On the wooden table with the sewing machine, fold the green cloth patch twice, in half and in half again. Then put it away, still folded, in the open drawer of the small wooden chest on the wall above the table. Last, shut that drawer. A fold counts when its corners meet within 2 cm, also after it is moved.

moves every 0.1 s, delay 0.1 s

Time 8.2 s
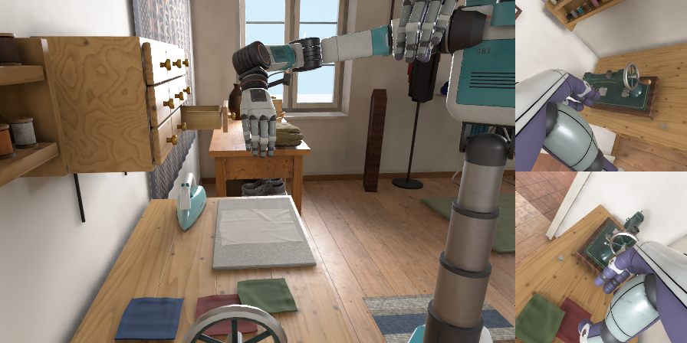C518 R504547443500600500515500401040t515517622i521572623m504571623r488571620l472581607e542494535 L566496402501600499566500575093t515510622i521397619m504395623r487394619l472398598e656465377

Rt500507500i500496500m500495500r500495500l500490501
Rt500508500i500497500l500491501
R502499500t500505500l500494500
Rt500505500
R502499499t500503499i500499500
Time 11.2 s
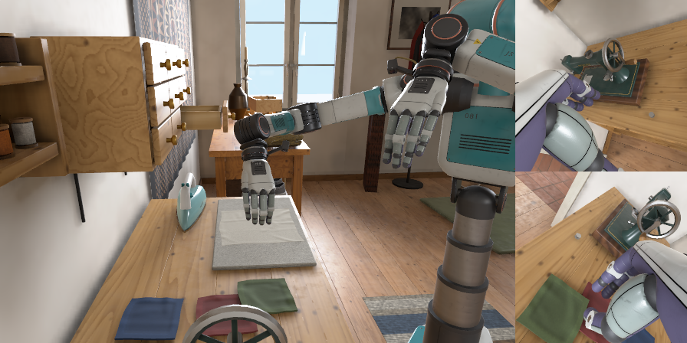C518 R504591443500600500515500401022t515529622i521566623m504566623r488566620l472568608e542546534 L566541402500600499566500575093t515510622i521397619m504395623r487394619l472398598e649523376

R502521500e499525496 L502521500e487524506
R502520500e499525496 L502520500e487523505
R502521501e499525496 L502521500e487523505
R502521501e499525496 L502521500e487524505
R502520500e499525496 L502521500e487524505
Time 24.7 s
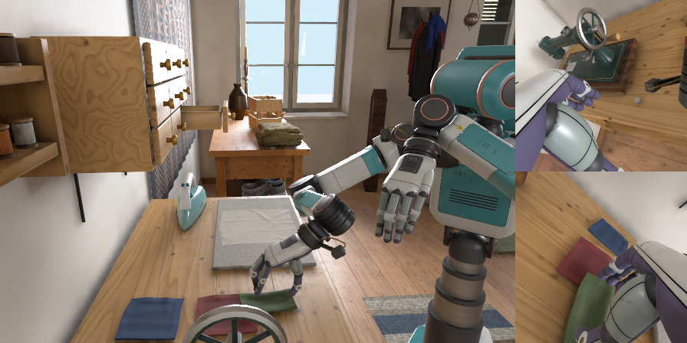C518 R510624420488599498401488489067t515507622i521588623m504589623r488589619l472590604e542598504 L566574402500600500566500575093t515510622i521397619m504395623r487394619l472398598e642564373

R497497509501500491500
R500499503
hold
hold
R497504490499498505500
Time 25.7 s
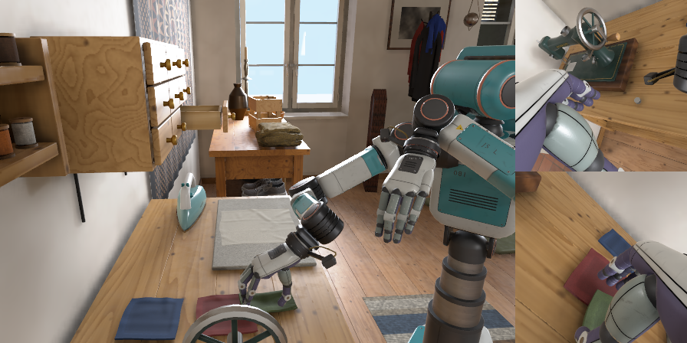C518 R502629411481598496404480479067t515507622i521588623m504589623r488589619l472590604e543599500 L566574402500600499566500575093t515510622i521397619m504395623r487394619l472398598e642564373

R499513497
R501511502499499501500e500501507
R501507505
R501503507
R501501507
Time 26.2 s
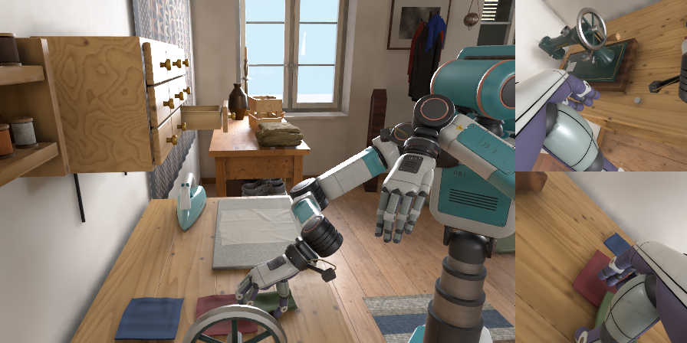C518 R501634412478597494405477478067t515507622i521588623m504589623r488589619l472590604e543601503 L566574402500600499566500575093t515510622i521397619m504395623r487394619l472398598e642564373

R501499506
R501498505
R501498505
hold
R502500502
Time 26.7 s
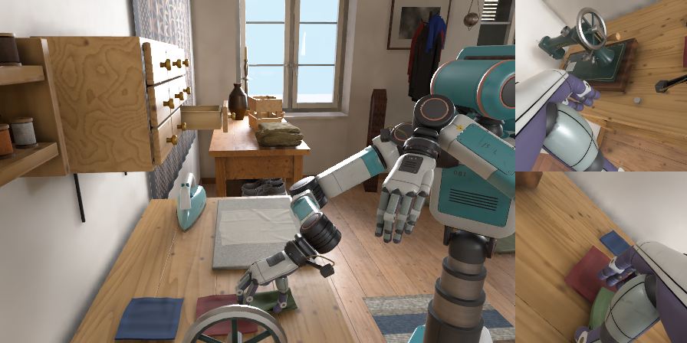C518 R501633415478597494405477478067t515507622i521588623m504589623r488589619l472590604e543600505 L566574402501600500566500575093t515510622i521397619m504395623r487394619l472398598e642564373

hold
hold
R502497495
R503493491
R506487495
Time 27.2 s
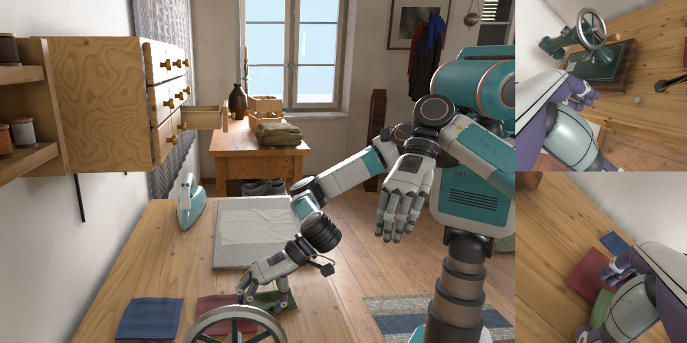C518 R501632413478597494405477478067t515507622i521588623m504589623r488589619l472590604e543600504 L566574402501600499566500575093t515510622i521397619m504395623r487394619l472398598e642564373

R509482502501500499500
R511481513502500495500 L502500501
R512484521503500490500
R511489526503500486500
R511493525503500486500e495489520
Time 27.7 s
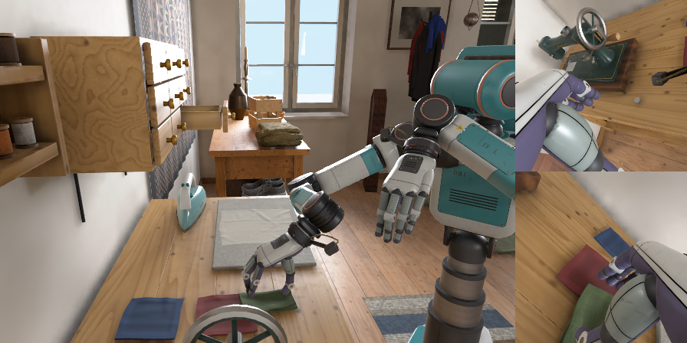C518 R507623421492600498403491477067t515507622i521588623m504589623r488589619l472590604e541596508 L566574402500600500566500575093t515510622i521397619m504395623r487394619l472398598e642564373

R508497515502500491500
hold
R501500500
hold
hold
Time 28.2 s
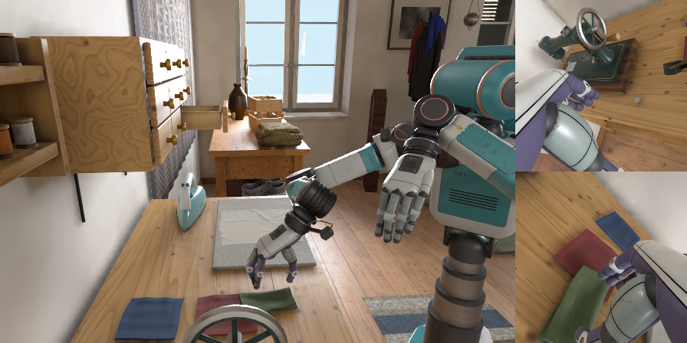C518 R509622425500600499403500477067t515507622i521588623m504589623r488589619l472590604e540594511 L566574402501600500566500575093t515510622i521397619m504395623r487394619l472398598e642564373

hold
R500509500499501507500
R500517501497501514500
R501519502497500514500
R501517501497500511500
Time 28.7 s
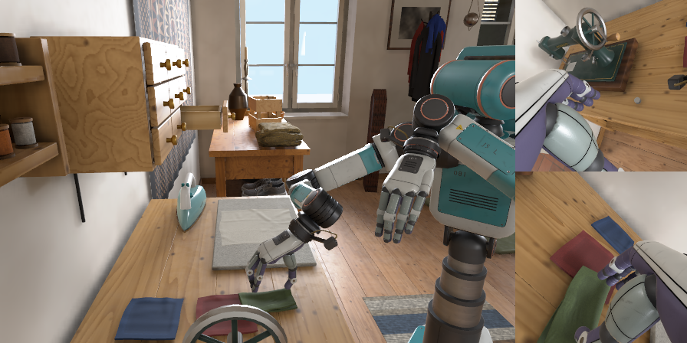C518 R508628426485599497404484479067t515507622i521588623m504589623r488589619l472590604e541597514 L566574402501600499566500575093t515510622i521397619m504395623r487394619l472398598e642564373

R501516500
R501514500500500502500
R501509500
R502504499
hold
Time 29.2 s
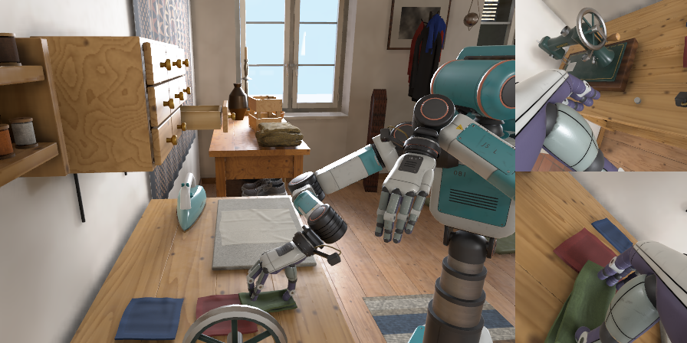C518 R507633425479598495405479479067t515507621i521588623m504589623r488589619l472590604e543600515 L566573402500600499566500575093t515510622i521397619m504395623r487394619l472398598e642563373

Rt500500501
R504502501
R507502502t501499501
R510502502
R511503502t501496500
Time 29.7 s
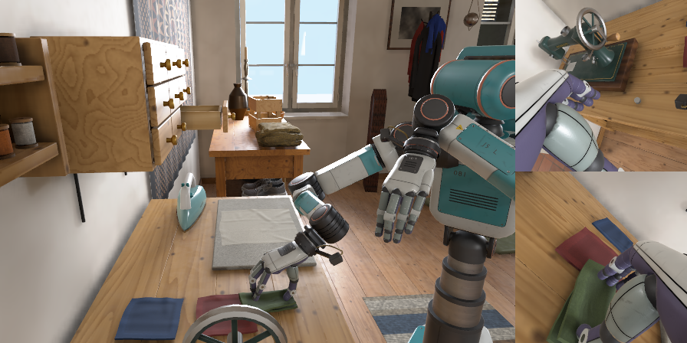C518 R509633426479598495405479479064t515510622i521588623m504589623r488589619l472590604e543600516 L566574402501600499566500575093t515510622i521397619m504395623r487394619l472398598e642564373

R512503502500500499500t501495500
R511504502501500497500
R506506501502500494500t501493500
R502508500503500490500t500493500
R500509500503500488500t500492500
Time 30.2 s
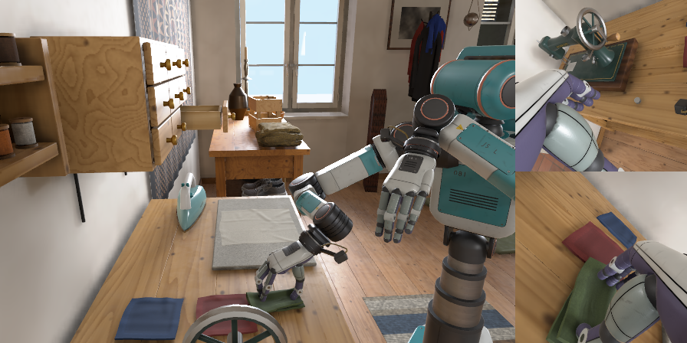C518 R512634426488599497403488479064t516510622i521588623m504589623r488589619l472590604e543600515 L566573402500600499566500575093t515510622i521397619m504395623r487394619l472398598e642564373

R501509500503500488500t500492500e497495499
R502508500502500493500t500491500
Rt500498501i500499500m500499500r500497500l500498501
Rt500505500i500496500m500498500r500494500l500495502
Rt500510500i500494501m500496500
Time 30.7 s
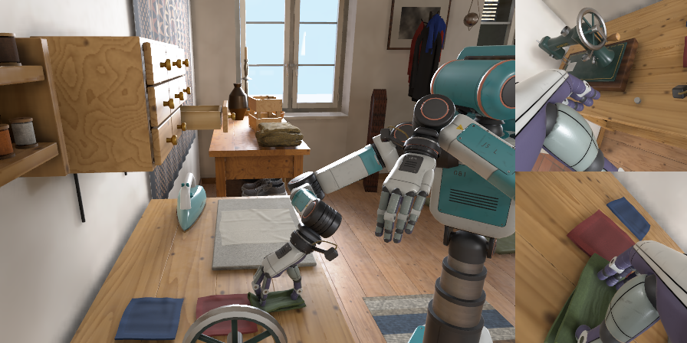C518 R512635426499600499402499479064t515509622i521587623m504588623r488587619l472588605e542599514 L566573402500600499566500575093t515510622i521397619m504395623r487394619l472398598e642564373

Rm500496500r500495500l500496501
Rt500505500r500496500l500497501
Rt500501500i500498500
hold
Rt501504501i501502500m500494501r500493500l500494501
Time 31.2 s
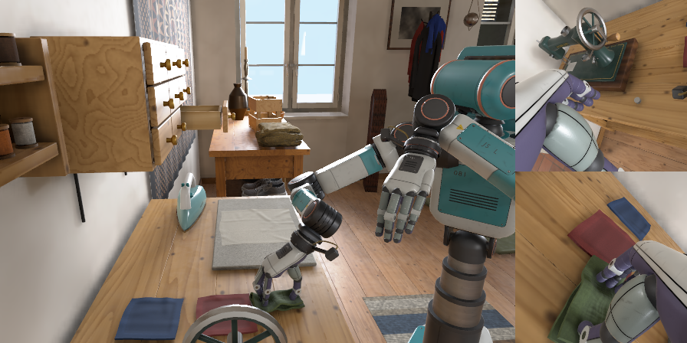C518 R512635426499600499402499479056t515513621i521584623m504585623r488581619l472583606e542599514 L566573402500600499566500575093t515510622i521397619m504395623r487394619l472398598e642564373

Rt503521500i501487500m500494502r499492501
Rt503522499i501490500m499494502r499492501
Rt503518499m499493501r499492500
Rt501508500i500494500m500492500r500491499l501499500
Ri500494500m500491500r501491499l501499500
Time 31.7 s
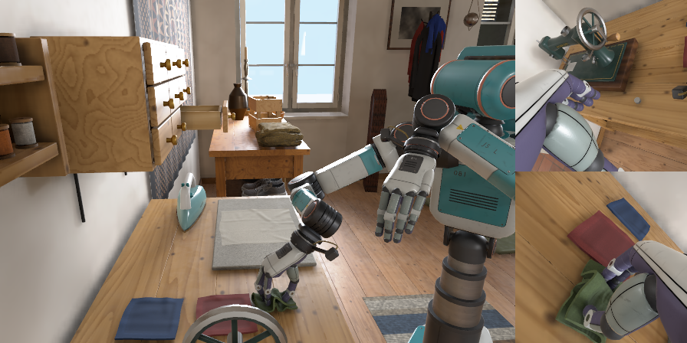C518 R512635426498600499402498479030t518532621i521575624m504579624r487570620l472577607e542599514 L566574402500600499566500575093t515510622i521397619m504395623r487394619l472398598e642564373

Ri500494500m500491500
Ri500492499m500491499l500499500
Ri500491499m500490499
Ri500492499m500490499l500499500
Rl501498500
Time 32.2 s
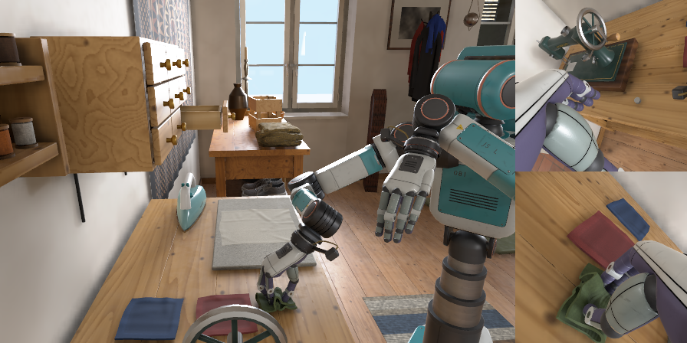C518 R512635426498600499402498479018t518533622i522565623m504566624r488563619l473575607e542599514 L566573402500600499566500575093t515510622i521397619m504395623r487394619l472398598e642564373

hold
hold
R503499501503500491500
R503492501504500484500l500499500
R502486500504500482500t500501500
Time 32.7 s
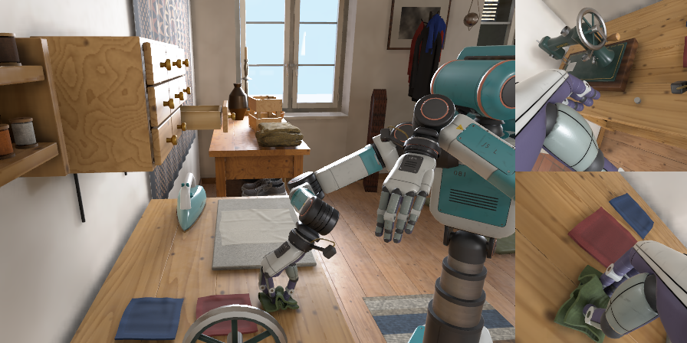C518 R513634427510599502403511479015t518532623i522563623m503562624r488562619l473574607e541598512 L566574402501600500566500575093t515510622i521397619m504395623r487394619l472398598e642564373

R503482500504500482500
R503482500504500482500
R503485500504500482500l500499500
R503489500504499483500
R503494501504499483500e496489489
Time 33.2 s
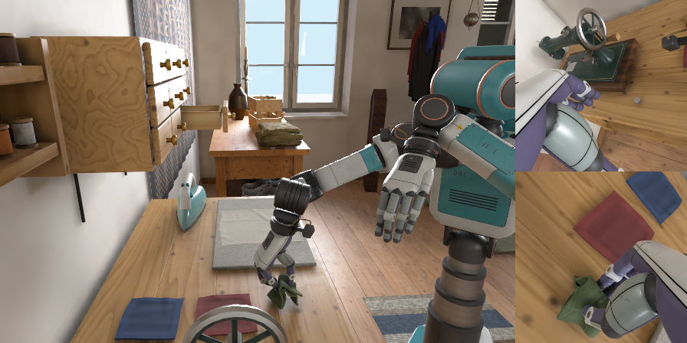C518 R515625427543590510412544481015t518532623i522562623m504562624r488562619l473573607e539593504 L566573402500600499566500575093t515510622i521397619m504395623r487394619l472398598e642563373

R503498501504500483500e495486490
R503499501504500483500e495486489
R503500500504500483500e496487487
R502500500503500483500e497487485
R499503500503500486500e499488485
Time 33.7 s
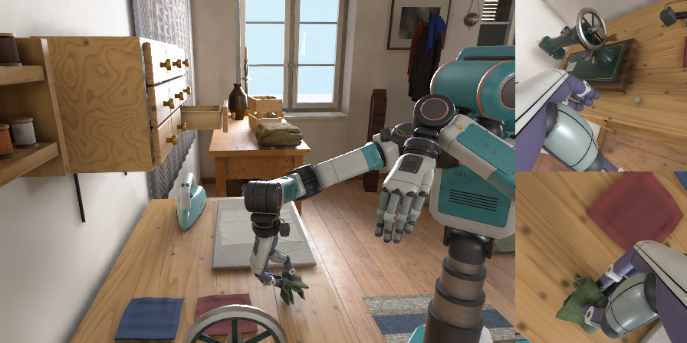C518 R517624427570569516432572485015t518532623i522562623m504562624r488563619l473572607e537586497 L566573402500600499566500575093t515510622i521397619m504395623r487394619l472398598e642564373

R496507499502500490500e499489484
R491511498501501495500e499491485
R487512497500501500500e500494486
R487511497499500507500
R488510497497500514500
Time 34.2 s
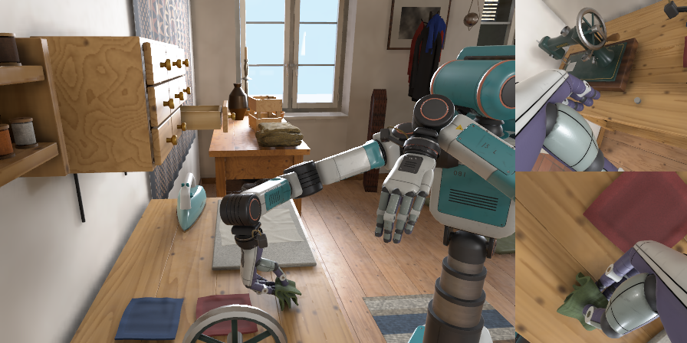C518 R512628426576563516438578486015t518532623i521562623m504562624r488563619l473572607e537582492 L566574402500600499566500575093t515510622i521397619m504395623r487394619l472398598e642564373

R490509498496500517500
R493507499496500518500
R496505499496500518500
R499503499496500518500
R501502500496500517500
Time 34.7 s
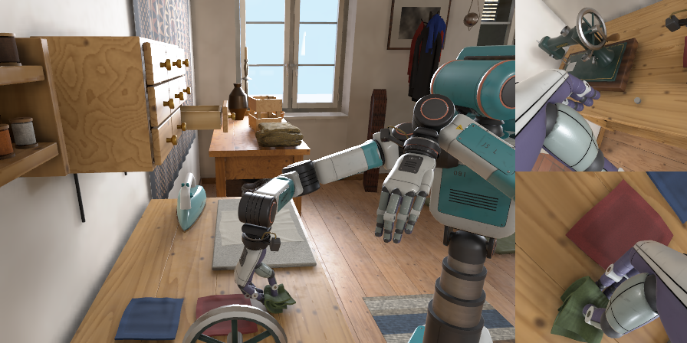C518 R505633425549587511415550481014t518533623i521562623m504562624r488563619l473572607e536584501 L566573402500600500566500575093t515510622i521397619m504395623r487394619l472398598e642564373

R501502500496500517500
R501503500496500518500
R501502500496500516500
R501502501498500510500
hold
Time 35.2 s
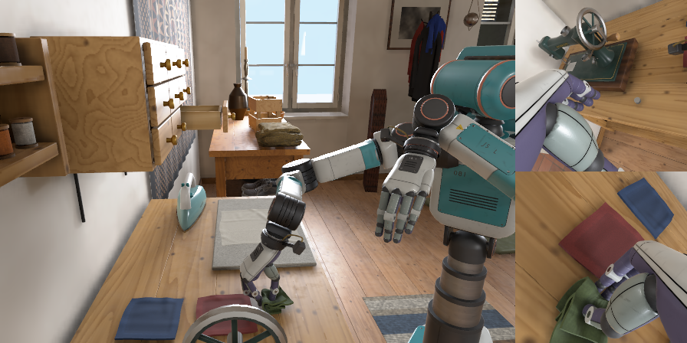C518 R504634425522598505405522479015t518532623i521562623m504562623r488563619l473572607e536585509 L566573402500600499566500575093t515510622i521397619m504395623r487394619l472398598e642564373

hold
hold
Ri499506501m501506500r500508500l500507499
R502501500i499510501r501513502l500512498
Ri499510501m501508501r501513502l500511498
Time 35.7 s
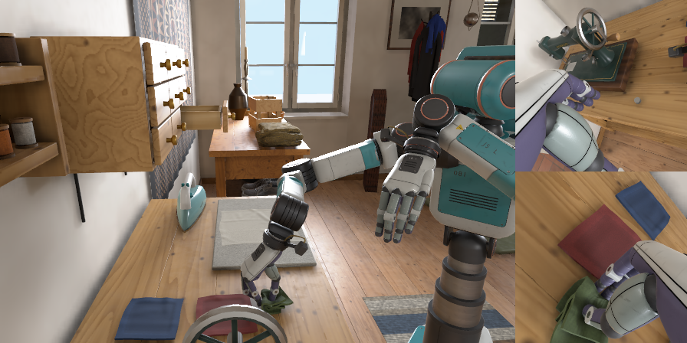C518 R504634424521598505405522479019t518532623i521567623m504566624r488570620l473579606e536585509 L566574402500600499566500575093t515510622i521397619m504395623r487394619l472398598e642564373

Ri500510501m500509501r500514501
Ri500510500m500509501r499512500l500503500
Ri500510500m500509500r499511499l500502500
Ri500510500m500509500r499511499l500503499
Ri500510499m500509500r500509499l499505498
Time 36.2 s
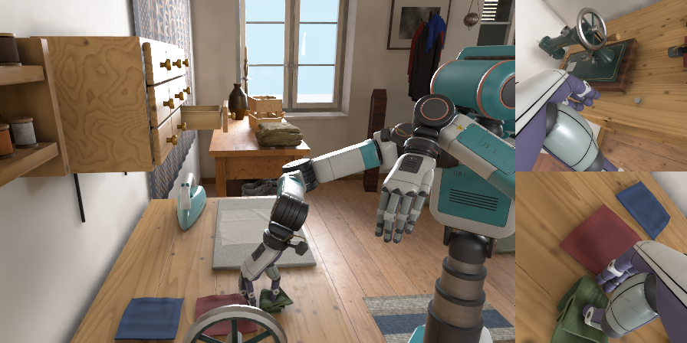C518 R504634424521598505405522479034t517532623i521583624m504579624r488589620l473586605e536585509 L566574402500600499566500575093t515510622i521397619m504395623r487394619l472398598e642564373

Ri500510499m500510500
Ri500509499m500509499
Rm500509499
Rm499508498
Rm499508498
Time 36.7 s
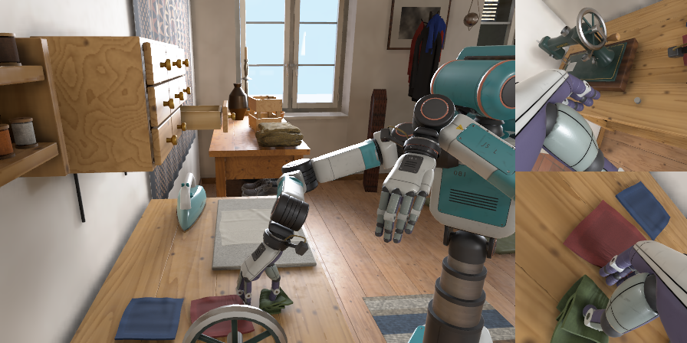C518 R504634424521598505405522479046t517532623i521594622m504592623r488594620l472591604e536585509 L566573402500600499566500575093t515510622i521397619m504395623r487394619l472398598e642564373

R501500501500500500500m499508498
R502493501499500504500t501502499m500504499
R502485501498501508500t501503499m500499501
R503481501498501509500m501497501
R504480500498500509500t500502499m500497501
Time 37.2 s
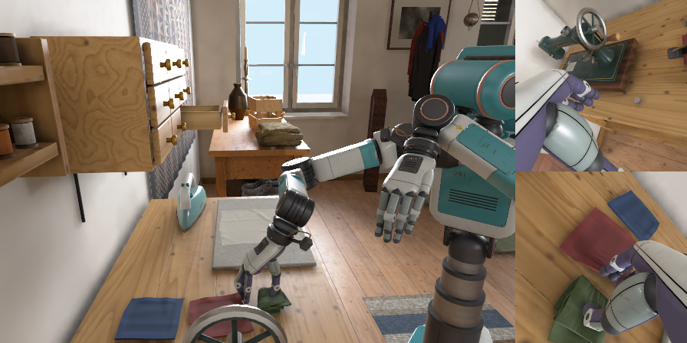C518 R504628425512599502403512479047t518534622i521595622m504597623r488594620l472591604e536584511 L566574402501600500566500575093t515510622i521397619m504395623r487394619l472398598e642564373

R503481500498500510500
R503483500498500509500t500501499m500499500
R503491500
R502498500500500501500
hold
